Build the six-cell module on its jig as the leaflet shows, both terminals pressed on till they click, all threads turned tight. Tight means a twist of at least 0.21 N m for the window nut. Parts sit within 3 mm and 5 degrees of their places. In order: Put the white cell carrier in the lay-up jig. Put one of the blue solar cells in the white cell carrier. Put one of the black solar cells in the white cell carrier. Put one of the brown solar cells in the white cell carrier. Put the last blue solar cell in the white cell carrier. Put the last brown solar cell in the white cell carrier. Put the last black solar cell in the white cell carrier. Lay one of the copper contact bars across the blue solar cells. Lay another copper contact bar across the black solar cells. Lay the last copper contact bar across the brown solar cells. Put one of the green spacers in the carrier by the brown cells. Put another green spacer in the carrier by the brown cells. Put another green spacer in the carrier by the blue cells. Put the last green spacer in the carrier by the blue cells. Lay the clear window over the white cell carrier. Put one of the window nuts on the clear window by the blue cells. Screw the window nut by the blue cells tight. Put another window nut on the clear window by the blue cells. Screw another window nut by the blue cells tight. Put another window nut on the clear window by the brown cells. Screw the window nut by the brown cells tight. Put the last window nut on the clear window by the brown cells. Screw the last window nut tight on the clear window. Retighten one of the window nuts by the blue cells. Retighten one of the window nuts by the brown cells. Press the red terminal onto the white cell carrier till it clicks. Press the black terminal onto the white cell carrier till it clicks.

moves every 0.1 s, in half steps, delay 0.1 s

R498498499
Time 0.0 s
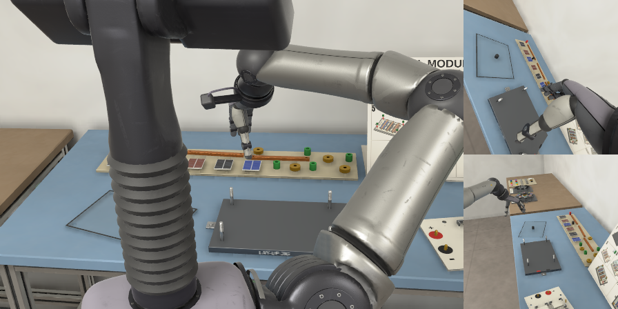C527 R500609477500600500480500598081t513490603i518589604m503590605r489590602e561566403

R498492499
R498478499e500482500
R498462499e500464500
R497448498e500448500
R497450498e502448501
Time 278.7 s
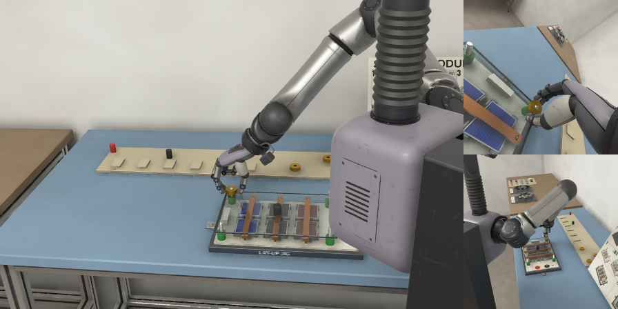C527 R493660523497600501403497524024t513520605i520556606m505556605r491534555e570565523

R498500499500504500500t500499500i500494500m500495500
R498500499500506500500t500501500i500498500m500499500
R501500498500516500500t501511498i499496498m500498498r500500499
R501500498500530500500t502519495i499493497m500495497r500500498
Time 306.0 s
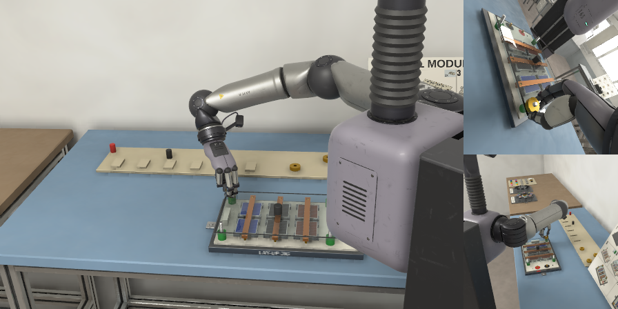C527 R491661522501600497535497406017t511524604i518556606m505551605r491536546e547597523

R510492502i501497499m500502500r500499502
R508488503r500498504
R504482501
R501476498i500497500r500499503
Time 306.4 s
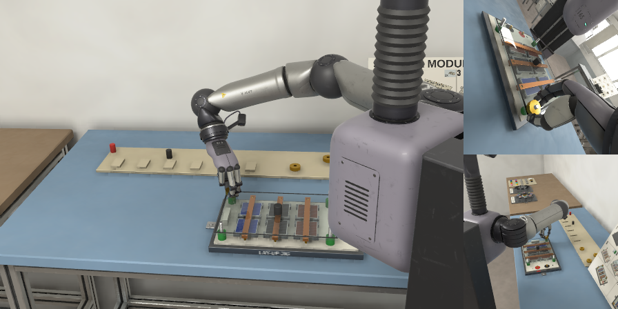C527 R493660523501600497535497406022t513521604i520555605m505556605r492535549e548596523

R499470497i500498500m500497499
R499470497t499502500r500500502
R499476497t499501500i500499500
Rt499501500i500497500m500498500r500499504
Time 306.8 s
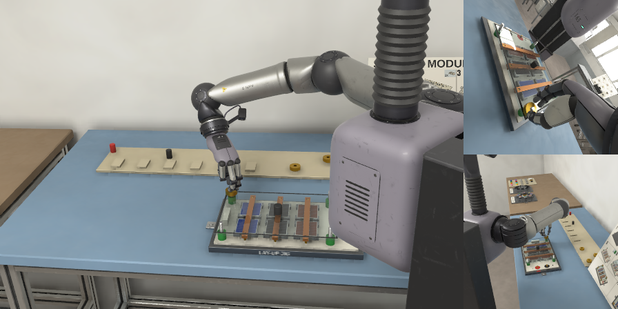C527 R493656523501600497535497406017t513524604i519553605m505553605r492534551e549594523

Rt500504500i500495500m500496500
Ri500495500
Ri500495500m500496501
Rt499503501i500495500m500496501
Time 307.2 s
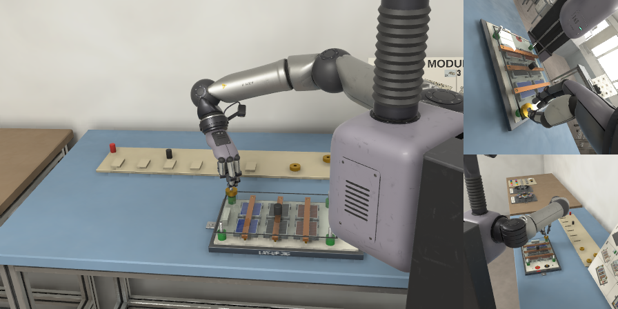C527 R493655523501600497535497406010t513527604i520548605m505549605r492533555e549594523

Rt499503500i500495500m500495500
Rt500504500i500496500m500494500
Rt500506500
Rt500494500i500512500m500511500
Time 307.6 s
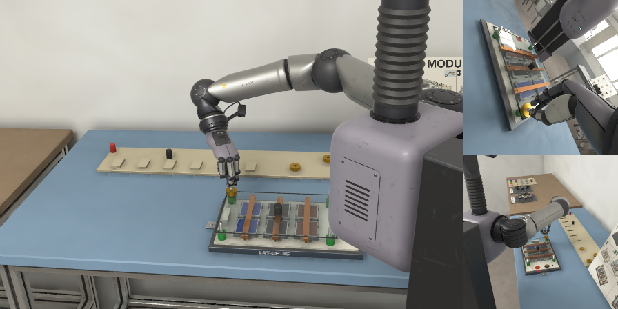C527 R493655523501600497535497406000t513530604i520543606m505543606r492533555e548594523

R499496497t500484500i501519501m500522500
R499494497i500517500m500519500
Ri500511499
hold
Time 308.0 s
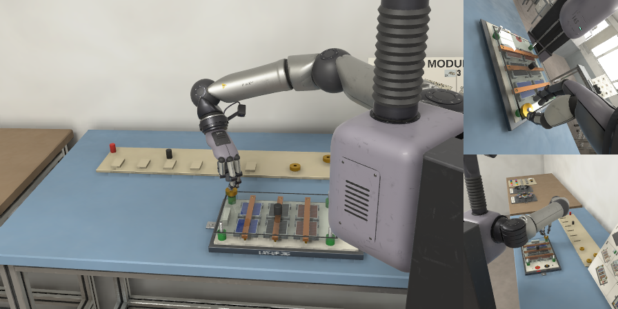C527 R493654523501600497535496406031t513518605i520560606m505562606r492533555e548593523

hold
Rt500499500
hold
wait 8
R501512498500512500500
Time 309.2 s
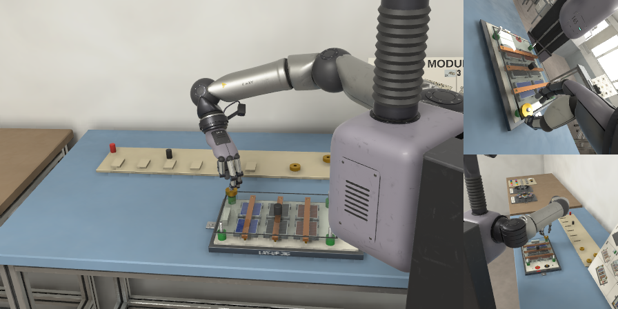C527 R493654523501600497535496406036t513515605i520563605m505564606r492533555e548593523

R501522498500520500500
R501524498500522500500
hold
R499510497
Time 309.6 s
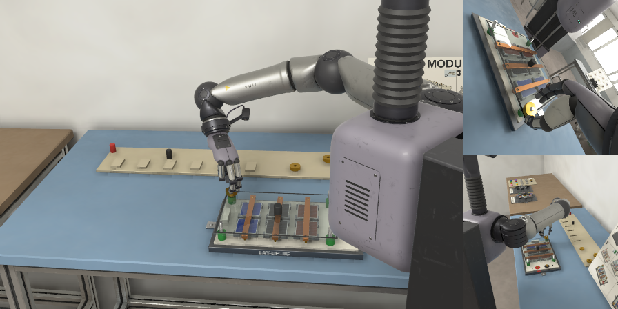C527 R493657523501600496526496403036t513515605i520563605m505564606r492533555e550595524

R499508497
R499512497
R499512497
R499512497
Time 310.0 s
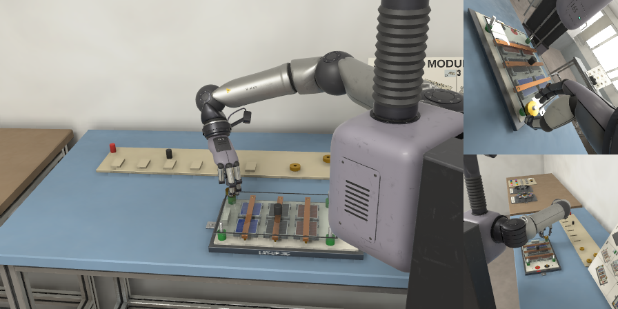C527 R493659523501600496525496403036t513515605i520563605m505564606r492533555e550596524

R499510497
hold
hold
hold
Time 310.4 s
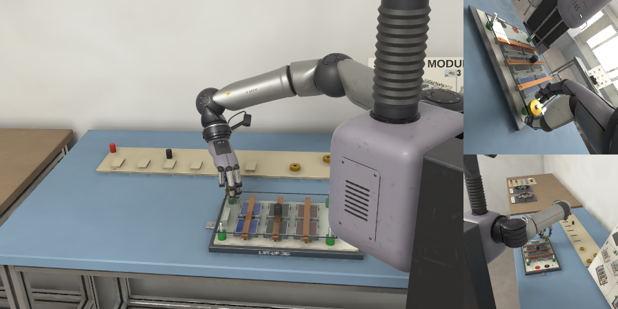C527 R493661523501600497525496403036t513515605i520563605m505564606r492533555e550596524

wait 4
Rt500505500i500495500m500494499
hold
Rt500505500i500495500m500494500
Rt500505500i500495500m500495500
Rt500504500i500495500m500495500
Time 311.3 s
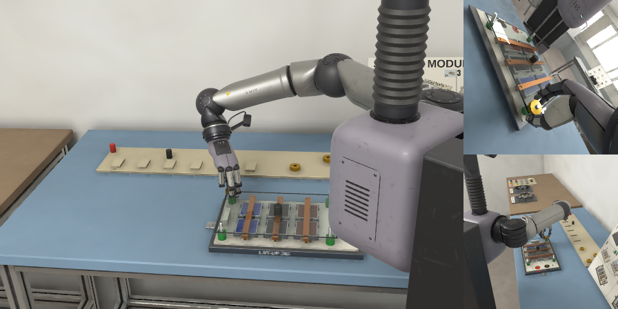C527 R493661523501600497525496403025t513520605i520558605m505558605r492533555e550596524

Rt500499500i500495500m500499500
Rt501512497i499495499m500495498r500501499
Rt502525491i498490496m500489495r500500498
Rt503526491i498489496m500488495r500500497
Rt502522492m500489495
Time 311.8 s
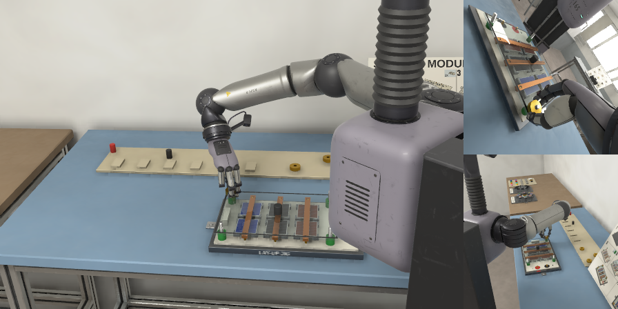C527 R493661523501600497525496403020t513523604i520555605m505556605r492534554e550596524

Rr500500498
Rr500500498
Rr500500498
hold
R499498497500502500500r500501498
R499498497500508500500
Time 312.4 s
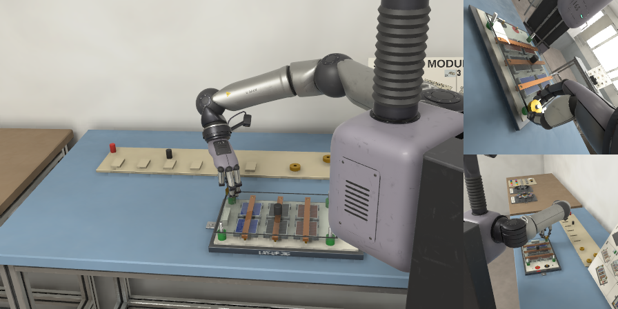C527 R493661523501600497525496403020t513523604i520555605m506556605r492534550e550596524

R499498497500512500500
R499498497500516500500r500501498
R499498497500518500500
R499498497500518500500
